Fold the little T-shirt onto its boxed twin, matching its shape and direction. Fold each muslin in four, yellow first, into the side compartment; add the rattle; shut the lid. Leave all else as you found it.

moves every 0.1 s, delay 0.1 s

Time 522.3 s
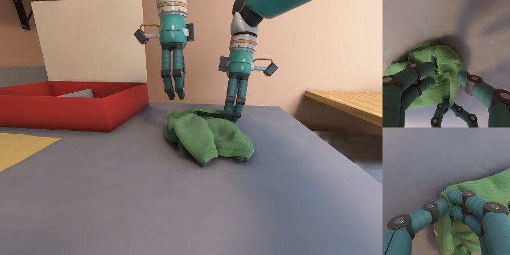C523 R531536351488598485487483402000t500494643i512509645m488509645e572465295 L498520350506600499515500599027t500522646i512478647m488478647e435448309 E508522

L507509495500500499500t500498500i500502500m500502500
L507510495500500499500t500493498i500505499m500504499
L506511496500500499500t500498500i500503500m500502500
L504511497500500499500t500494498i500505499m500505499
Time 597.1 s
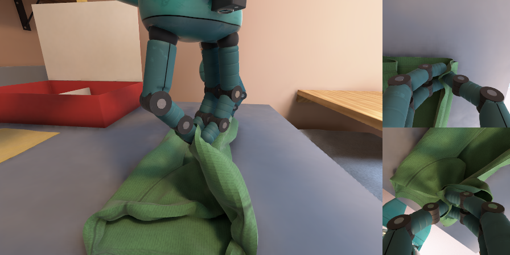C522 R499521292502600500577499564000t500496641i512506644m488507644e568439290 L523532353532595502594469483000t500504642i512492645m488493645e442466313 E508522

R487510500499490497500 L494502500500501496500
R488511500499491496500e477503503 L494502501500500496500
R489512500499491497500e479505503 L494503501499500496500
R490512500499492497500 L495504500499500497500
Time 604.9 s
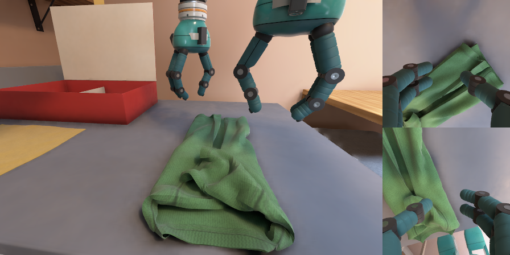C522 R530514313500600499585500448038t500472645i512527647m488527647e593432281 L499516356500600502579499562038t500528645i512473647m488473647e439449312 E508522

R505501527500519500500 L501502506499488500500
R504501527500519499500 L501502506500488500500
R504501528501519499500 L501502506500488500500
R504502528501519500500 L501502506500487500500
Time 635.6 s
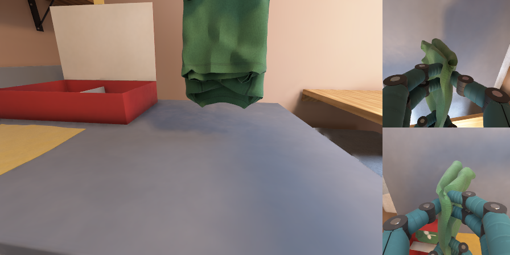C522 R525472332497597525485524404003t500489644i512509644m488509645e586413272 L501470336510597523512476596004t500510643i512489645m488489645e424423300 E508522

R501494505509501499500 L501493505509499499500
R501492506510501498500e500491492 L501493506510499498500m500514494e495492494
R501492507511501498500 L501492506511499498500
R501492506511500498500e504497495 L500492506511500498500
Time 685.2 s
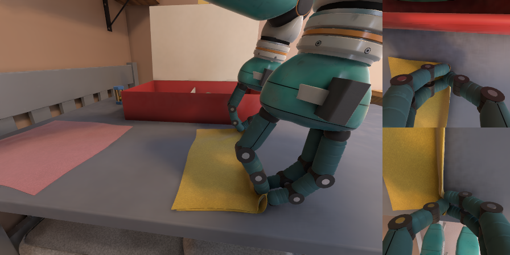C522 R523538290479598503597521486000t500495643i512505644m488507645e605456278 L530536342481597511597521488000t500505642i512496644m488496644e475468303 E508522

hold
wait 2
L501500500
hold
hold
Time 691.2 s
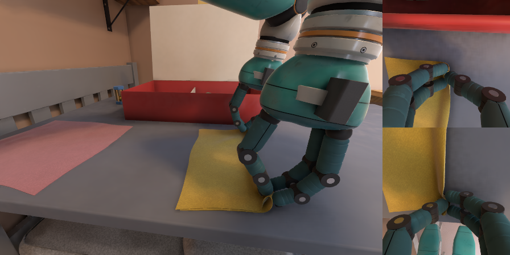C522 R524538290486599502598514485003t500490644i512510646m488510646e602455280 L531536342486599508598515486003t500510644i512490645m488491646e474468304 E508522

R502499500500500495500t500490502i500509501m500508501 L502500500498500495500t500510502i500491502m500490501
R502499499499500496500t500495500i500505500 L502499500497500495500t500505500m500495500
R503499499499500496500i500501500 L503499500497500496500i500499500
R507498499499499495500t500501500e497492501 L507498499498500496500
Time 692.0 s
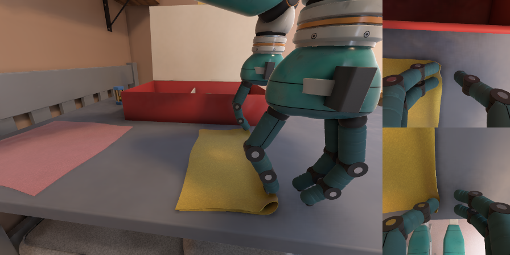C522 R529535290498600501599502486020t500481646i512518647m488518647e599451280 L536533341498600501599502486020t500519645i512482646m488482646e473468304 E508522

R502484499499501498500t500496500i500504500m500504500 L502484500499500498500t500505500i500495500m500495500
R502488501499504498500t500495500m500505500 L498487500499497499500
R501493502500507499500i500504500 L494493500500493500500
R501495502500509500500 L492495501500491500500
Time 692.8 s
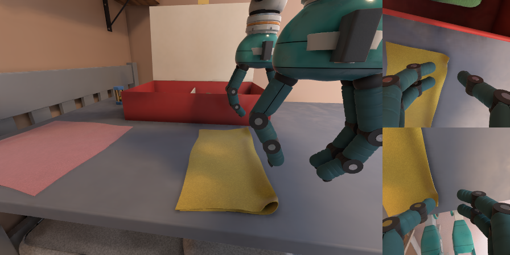C522 R531527291500600500593500462029t500476646i512523647m488523647e601446278 L531525341500600500600500509030t500524645i512477647m488477646e465463307 E508522

R501494505500514500500e500493499 L488494499500486500500
R501494505500515500500 L486494498500485500500
R501495505500516500500 L486495497499484500500
R502496506500516500500 L485496497499483500500
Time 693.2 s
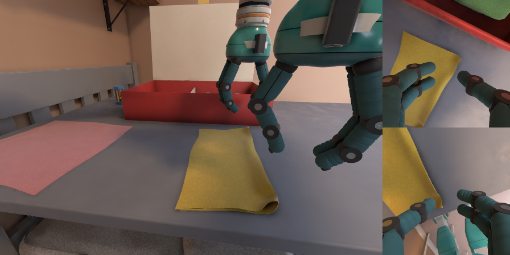C522 R531524293500600500583500445029t500476646i512523647m488523647e601444278 L526522340500600500596500528030t500524645i512477647m488477646e458461309 E508522

R502497506500517500500 L485497497500483500500e483492503
R501498506500517500500 L484498497500483500500
R501500507500517500500 L483499496500483500500
R500501507500518500500 L481501495500482500500
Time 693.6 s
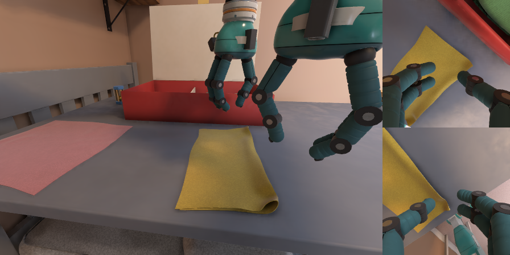C522 R532523296500600500564500423030t500476646i512523647m488523647e601443277 L518522339500600501584500555030t500524645i512477647m488477646e450458310 E508522

R499501507500518500500 L481501494499482500500
R499501508500518499500e495497503 L480500492499483500500
R498501508500518499500e495496503 L480500491500483500500
R497501509500517500500e495498503 L482501491500483500500
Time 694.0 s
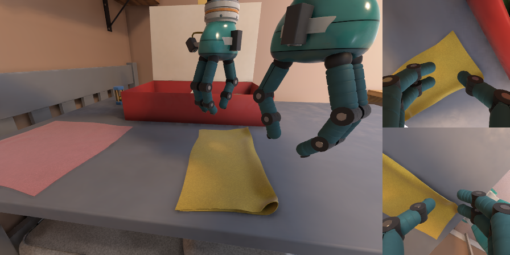C522 R531524299500600500544500410030t500476646i512523647m488523647e599443278 L510522336500600501569499573030t500524645i512477647m488477646e440456310 E508522

R497503508500516500500 L483503489499483501500
R498502510500516500500 L486501489499483500500
R498502510500516500500 L489501488500484500500
R497502510500515500500 L492502487500485500500
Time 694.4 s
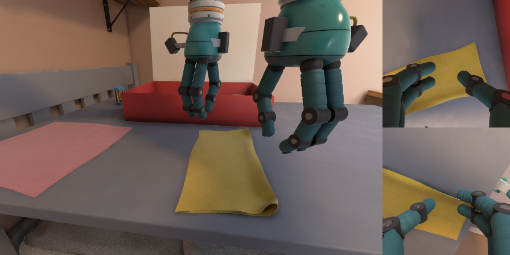C522 R530526303500600500521500402030t500476646i512523647m488523647e597444280 L504523331500600500548500588030t500524645i512477647m488477646e433456310 E508522

R497503511500514501500 L494503487500486500500
R496505512501514501500 L495505486500486499500
R496508513501513502500 L497508485500488498500
R495509514501511502500 L497510485500489498500
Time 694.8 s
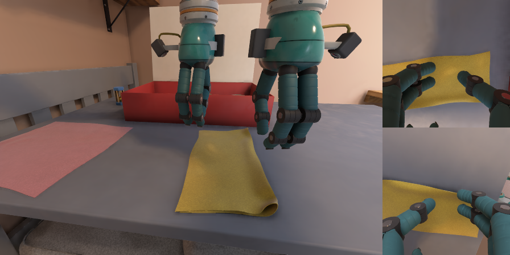C522 R529528308498600500500500400030t500476646i512523647m488523647e595446282 L502526325502600501530499595030t500524645i512477647m488477646e429456309 E508522

R495510514501510502500 L498511486499490498500
R495510513501509501500 L499511486499491498500
R496509511501508501500 L499509488500492499500
R498505506 L499505493500495499500
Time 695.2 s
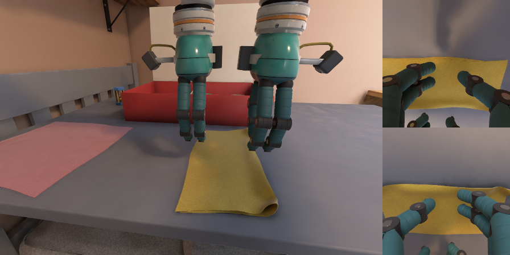C522 R527532314497600502487501401030t500476646i512523647m488523647e593449284 L501530319504600501516498599030t500524645i512477647m488477646e426458309 E508522

hold
R500500500
hold
R500501500 L500501500
R500504501500500501500 L501504499
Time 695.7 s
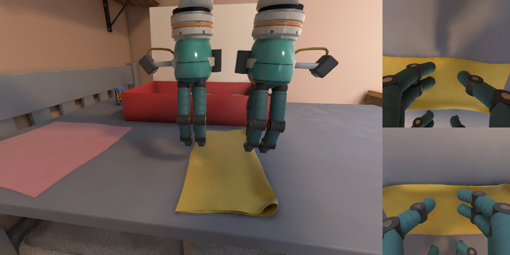C522 R527533315496600502486502401030t500476646i512523647m488523647e592449284 L501531318505600501515499599030t500524645i512477647m488477646e426458309 E508522

R500508501 L502508499
R501511502 L503511499
R500512502499500501500 L502513499
R500511501e499505502 L502512498500500499500
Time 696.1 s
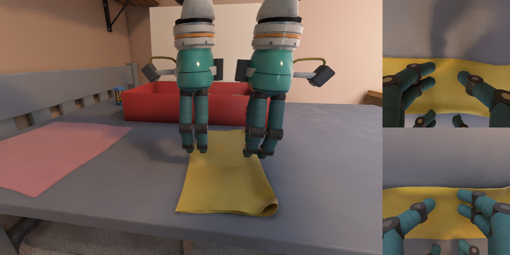C522 R527537315495600502486501401030t500476646i512523647m488523647e593452284 L502535318504600501515499599030t500524645i512477647m488477646e427461309 E508522

R500510500e500502501 L502509498
R500505500 L501505499
hold
hold
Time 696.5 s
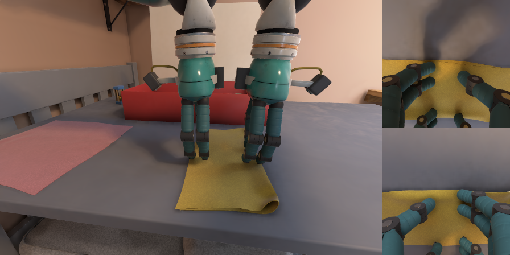C522 R527538315495600501486501401030t500476646i512523647m488523647e592452285 L503537318505600501515499599030t500524645i512477647m488477646e427462310 E508522

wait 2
R500502500 L500501500
R500503500 L500503500
R500504500 L500504500
R500504501 L501503500
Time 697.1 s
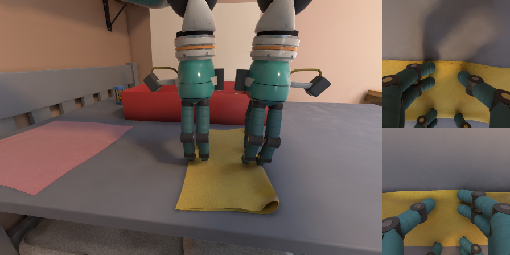C522 R527539315495600501486501401030t500476646i512523647m488523647e592453285 L503538318505600501515499599030t500524645i512477646m488477646e427463310 E508522

R500504501 L501504500
R500504500
Rt500499500 Li500498501
hold
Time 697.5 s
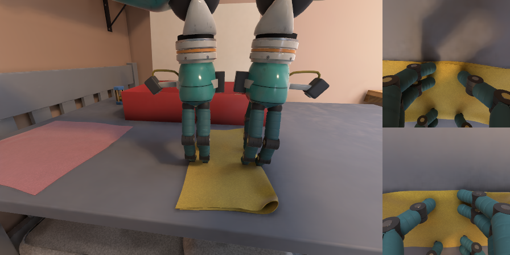C522 R527539316495600501486501401029t500476645i512522646m488523647e592453285 L503538318505600500515499599029t500524645i512478646m488477646e428463310 E508522

hold
Ri500501501
R501503501t500505499i500498500m500496499 L500503501t500494499i500503500m500505499
R501503502t500511497i500493499m500492498 L500503502t500487496i500508498m500510497
Rt500518493i500487496m500486495 L500503503t500480492i500514496m500516495
R501503502t500520491i500483495m500484494 L500503503t500480491i500516495m500516494
R501502502t500515494m500487496 L500502502t500487495i500512497m500511497
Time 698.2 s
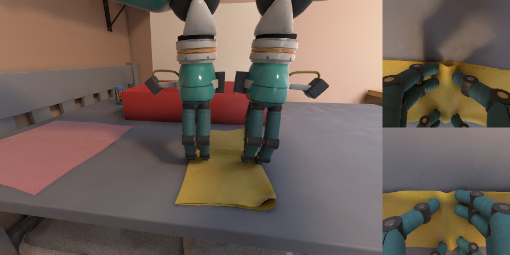C522 R527540316495600501486500401008t500489641i512514644m488513644e592453286 L503539318505600500515499599004t500509640i512487643m488489643e428463310 E508522

R500501502t500506499i500493499m500493499 L500501502t500496500i500506499
R500501502t500502501i500497500m500497500 L500502502t500501502i500502501m500502501
R500503502t500501501i500497500m500498500 L500504502t500502503i500500501m500501501
R500504502t500499502i500498501m500499501 L500504502t500504504i500499502m500499502
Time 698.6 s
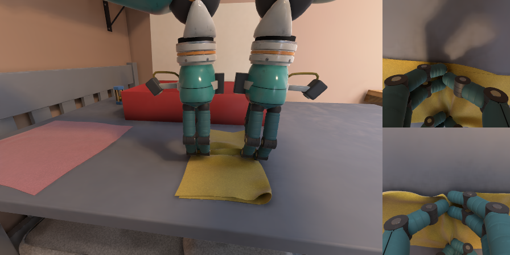C522 R527540317495600501486501401000t500495640i512510643m488508643e592454286 L503539319505600501515499599000t500504639i512492643m488493643e428464310 E508522

R500504502i500499501 L500504502
R501504503 L500504502t500503502
R501504503t500502500i500498500m500498500 L500504503t500501501i500500502m500500501
R501504503i500497500m500497500
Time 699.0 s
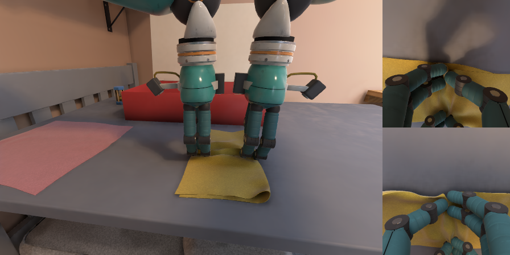C522 R527540318495600501486501401000t500494642i512509644m488508644e591454286 L503539320505600501515499599000t500507642i512492643m488492644e428464310 E508522

Rt500505498i500495499m500495499 L500504503t500499500i500501501m500502500
R501503503t500509496i500491497m500492497 L500504503t500494498i500505499m500506498
Rt500512494i500489496m500490496 L499504504t500491496i500506498m500507497
R501503503t500514493i500487495m500488495 L499503503t500488494i500509497m500510496
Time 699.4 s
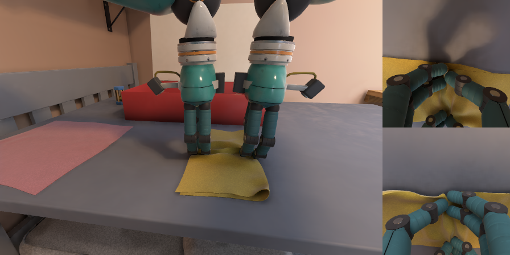C522 R527540318495600501486501401000t500494642i512509644m488507644e591454286 L503539320505600501515499599000t500506642i512493643m488494644e429464310 E508522

L499503503t500487493i500510496m500511495
R501504502t500514493i500487495 L500503503t500486493i500511496m500512495
R501504502m500488495 Li500511496
R501503502i500486495 Lt500486492
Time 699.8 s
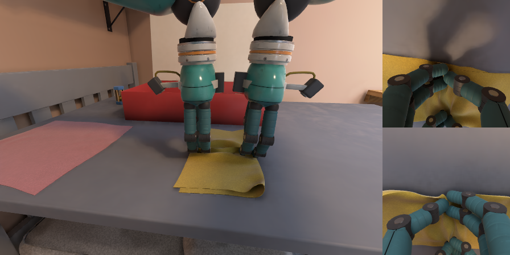C522 R527540319495600501486501401000t500495642i512509644m488506644e591454286 L504539321505600501515499599000t500505642i512494643m488495644e429464310 E508522

Rt500514492 L499504501t500485492i500512495m500512494
hold
R501504501t500515492i500486494m500488494
Lm500513494
hold
Ri500485494
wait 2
R501500501 L499500501
R501495501 L499495501
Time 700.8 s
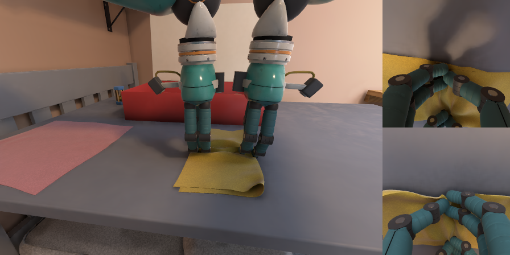C522 R527540319495600501486501401000t500496642i512508645m488503643e591454286 L503538321505600501515499599000t500505642i512495644m488495644e429464310 E508522

R501490501 L500490501i500512495
R501487500t500511494i500487494m500490495 L500486501
R501485500 L499485500
R501486499t500511494m500489495 L499486500t500484491m500513494
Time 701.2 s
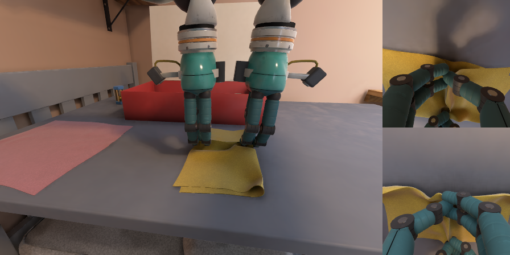C522 R527534319495600502486501401000t500500640i512502643m488502643e592451285 L503533321505600501515498599000t500505642i512495644m488495644e428461310 E508522

R500488500 L500488500i500512494
R500490500t500512494 L500491500
Rt500512493i500489495m500488494 L500495500
hold
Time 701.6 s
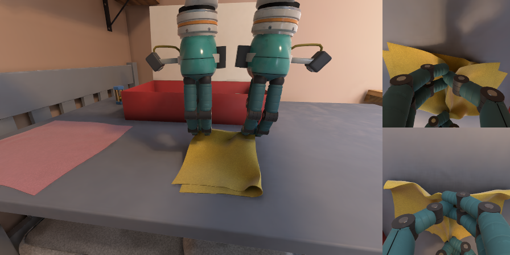C522 R527530319495600502486501401000t500501641i512502644m488502644e592449284 L503529321505600501515498599000t500505643i512495644m488495645e428459310 E508522

Rt500512493
Rm500487494
R500500500
Rt500513492i500488494
R501503500 L500504500
R501507500500501501500 L501507500499500499500
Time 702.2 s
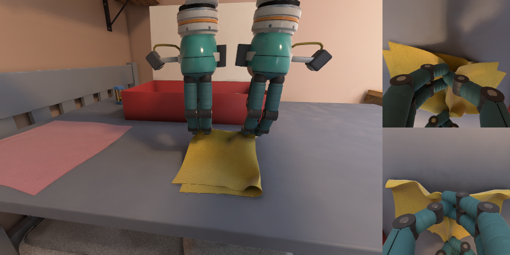C522 R527530319495600501486501401000t500501641i512502644m488502645e592449284 L504529321505600501515498599000t500505643i512495644m488495645e428459310 E508522

R501511500m500487493 L502510500
R501512500500500501500t500514492 L503511499500500498500
R501512500500500502500 L503512499
R501512500 L502512499500499498500
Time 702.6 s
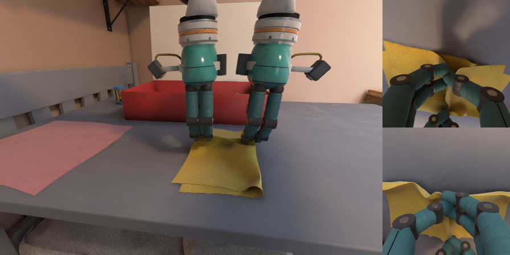C522 R528535319493600501485500401000t500502641i512501644m488501644e593452284 L504533321507600500515499599000t500504642i512495644m488495644e428462310 E508522

R501511500500500502500i500489494 L503511500
R500508500 L502508500499500499500
R500505500 L501505500
hold
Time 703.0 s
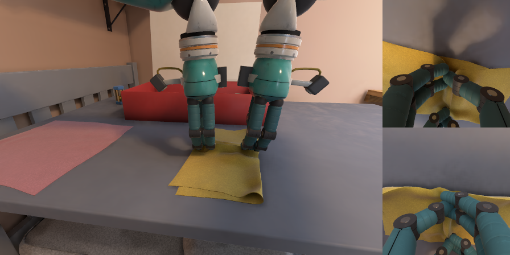C522 R528539319491600501485500401000t500502641i512500644m488501644e594455284 L505538321509600499514500599000t500504642i512495644m488496644e428465310 E508522

hold
Ri500489494
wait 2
L500501500501500499500
L500500500500500500500
hold
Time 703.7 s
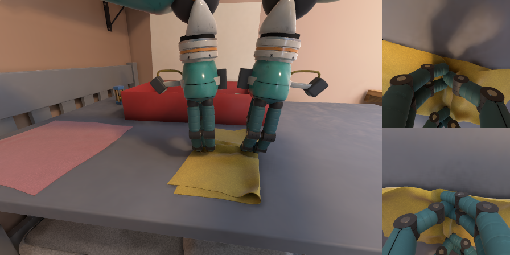C522 R528539319491600501485500401000t500502641i512500644m488501644e594455284 L505538321510600500514499599000t500504642i512495644m488496644e428465310 E508522

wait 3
Rt500512493m500488494 Lt500485492i500512495
R500501499t500505497i500495497m500494497 L500500499t500492496i500506497m500507497
R500501498501500500500t500492502i500506501m500505501 L500500498501500499500t500503501i500497501m500497501
R500502498t500486504i500511503m500510502 L499500498t500509503i500492502m500492502
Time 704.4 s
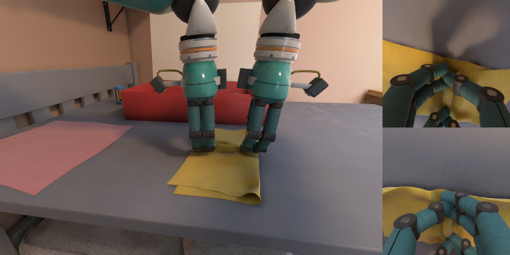C522 R528539319491600501485500401000t500501641i512501644m488502644e594455284 L505538321509600499514499599000t500505643i512495644m488495645e428465310 E508522

R499502498t500486504 L499500498t500512503i500489502m500489502
R499502498t500486505i500511503m500510502 L500500498t500511502
R500502498t500491502i500509502m500507501 L500501498i500491501m500494500
R500502498t500493501i500511502m500505501 L500501498i500493501m500497500
